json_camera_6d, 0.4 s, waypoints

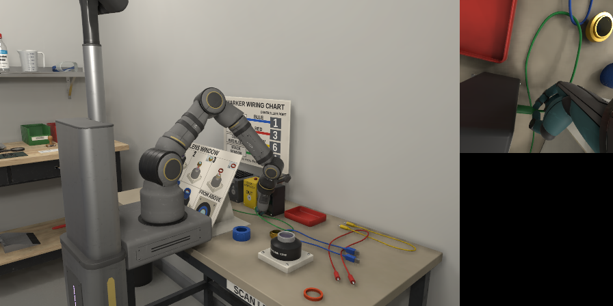R 110 206 1399, -21 28 94, -13 94 -31, 0, tips 11 33 89, 16 44 92, 6 38 53. Base. Camera 531, 0 -98 -21
{"arm": {"position": [0.110, 0.206, 1.399], "rotation": [0.969, 0.189, 0.157, -0.134, 0.942, -0.308], "gripper": 0.000, "thumb": [0.011, 0.033, 0.089], "index": [0.016, 0.044, 0.092], "middle": [0.006, 0.038, 0.053]}, "base": [0.000, 0.000, 0.000]}

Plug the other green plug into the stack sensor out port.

{"arm": {"position": [0.110, 0.205, 1.398], "rotation": [0.970, 0.188, 0.157, -0.133, 0.942, -0.308], "gripper": 0.008, "thumb": [0.016, 0.025, 0.091], "index": [0.014, 0.055, 0.092], "middle": [0.005, 0.037, 0.063]}, "base": [0.000, -0.001, 0.000]}
